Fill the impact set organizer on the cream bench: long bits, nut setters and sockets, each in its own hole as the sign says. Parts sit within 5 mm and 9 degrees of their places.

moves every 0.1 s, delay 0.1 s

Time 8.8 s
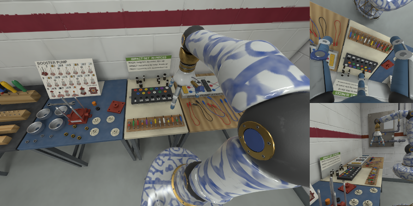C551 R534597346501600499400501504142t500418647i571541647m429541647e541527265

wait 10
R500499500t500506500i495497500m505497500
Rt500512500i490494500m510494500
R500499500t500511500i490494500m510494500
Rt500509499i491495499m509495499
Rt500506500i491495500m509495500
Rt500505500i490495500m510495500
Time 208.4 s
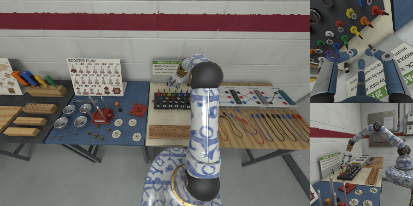C551 R541644422488590541469457585024t500480646i517510646m482510647e541553323

R488508549508512502500
R489514547508512502500
R490520543508512503500
R492524531507510503500
R496524518506508501500
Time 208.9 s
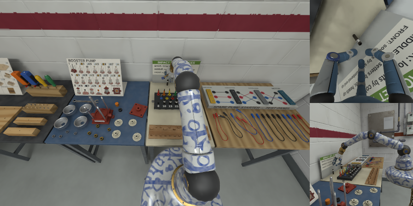C551 R535650448495584554490446583025t500480646i517510646m482510647e534573336

R498516508
hold
hold
hold
hold
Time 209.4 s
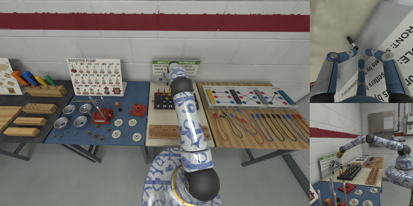C551 R534656453498581558496442581025t500480646i517510646m482510647e531579339

R501507500
R502515501500501501500
R502519501
R501519500500500500500
R500515499
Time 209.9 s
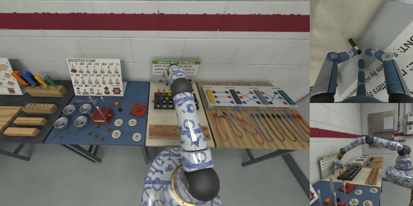C551 R535662454498581558497442581025t500480646i517510646m482510647e532582340

R500511500
R500506500
hold
hold
Rt500502500i498499500m502499500
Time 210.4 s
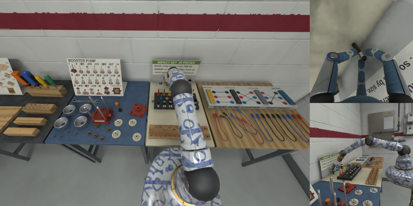C551 R535667454498581558497442581024t500480646i517510646m482510647e532585341

Rt500504500i496498500m504497500
Rt500504500
Rt500504500i496498500m504497500
Rt500504500i496498500m505498500
Rt500504500i496498500m505498500
Rt500501499i497498498m503498498
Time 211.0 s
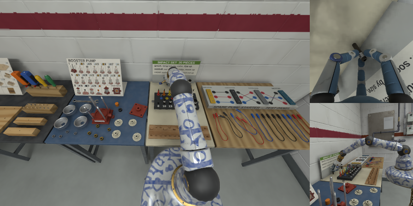C551 R535667454498581558497442581014t500485647i513508647m487508647e532585341

Rt500505497i492495495m508495495
Rt500509495i487493492m513493492
Ri486493492m513493492
Rm513494493
hold
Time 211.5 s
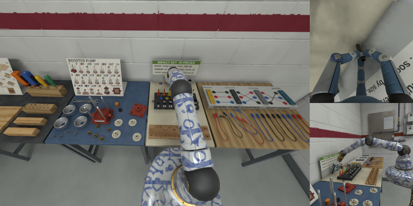C551 R535667454498581558497442581010t500488645i512506646m488505646e532585341

Rm513495493
Ri487495493
hold
R500498500
R500490499
R499480498499499500500
R496469490497499500500
R493462482495498499500
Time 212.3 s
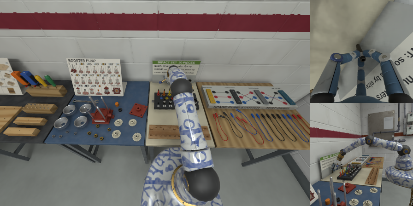C551 R535663453498581558496442581010t500488645i512506646m488506646e532582341

R490462472495498499500
R488468465494498499500
R485474459493498499500e486462473
R483479456493498499500t500506497i486495493m514496493e486465471
R483485455494498499500e489468470
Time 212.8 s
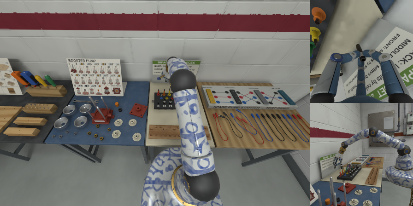C551 R529645438497586550493450586010t500488645i512506646m488506646e527563329

R483490454494498499500
R482495453493497499500
R482501452493497499500
R482507453493498499500
R483514455493498499500
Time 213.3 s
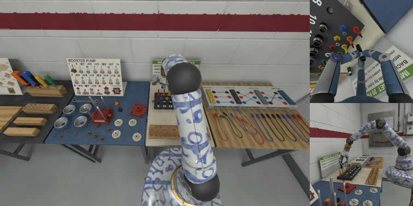C551 R518641410496592540488460591010t500488645i512506646m488506646e522546311

R485523461493498499500
R488530468493498499500
R492530480495498499500
R496526491497499500500i485496492
R499515497
